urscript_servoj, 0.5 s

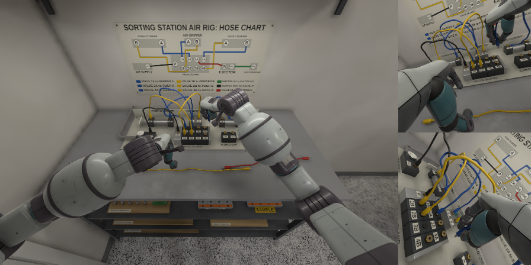R joints 44 23 -34 104 27 -68 -6, 757 -56 144, 36 -9 -93, 71 67 21, 0, tips 18 50 152, 36 70 156, 8 62 152. L joints 36 46 -48 135 17 -88 81, 527 110 113, 12 -24 -96, -97 -26 -5, 35, tips 23 -20 140, 23 -97 141, 9 -54 93. Torso joints 563. Base. Head 0 45. Camera 117 0 666, 71 0 -71, 0 -100 0
servoj([0.7642, 0.4021, -0.5910, 1.8075, 0.4770, -1.1913, -0.1086]) # right
rq_move(255) # right
set_thumb([0.018, 0.050, 0.152]) # right
set_index([0.036, 0.070, 0.156]) # right
set_middle([0.008, 0.062, 0.152]) # right
servoj([0.6263, 0.7963, -0.8412, 2.3560, 0.2946, -1.5292, 1.4208]) # left
rq_move(180) # left
set_thumb([0.023, -0.020, 0.140]) # left
set_index([0.023, -0.097, 0.141]) # left
set_middle([0.009, -0.054, 0.093]) # left
set_torso([0.563])
set_base([0.000, 0.000, 0.0000])
set_head([-0.0011, 0.7847])

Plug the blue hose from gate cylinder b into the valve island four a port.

servoj([0.8267, 0.5149, -0.5264, 1.8855, 0.7317, -1.2541, -0.2351]) # right
set_thumb([0.024, 0.071, 0.145]) # right
set_index([0.032, 0.056, 0.150]) # right
set_middle([0.008, 0.056, 0.149]) # right
servoj([0.6263, 0.7956, -0.8420, 2.3561, 0.2935, -1.5307, 1.4208]) # left
rq_move(179) # left
